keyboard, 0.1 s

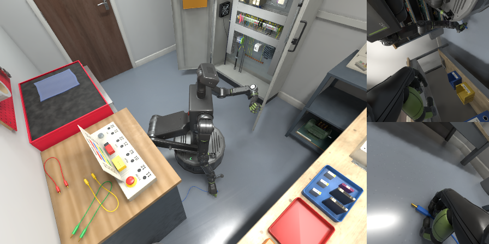R 171 1731 502, 5 100 1, 9 0 -100, 11, tips 17 28 105, 18 64 106, 6 44 74, -10 40 66, -21 39 59. L 555 1131 972, 52 30 -80, 84 0 54, 15, tips 17 -26 106, 17 -68 108, 6 -44 74, -10 -40 66, -22 -39 60. Base. Camera 1724, -6 78 62, 100 7 0

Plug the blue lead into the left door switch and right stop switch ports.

R> x5 thumb 0 1 0 middle 0 0 -1 ring 0 0 -1
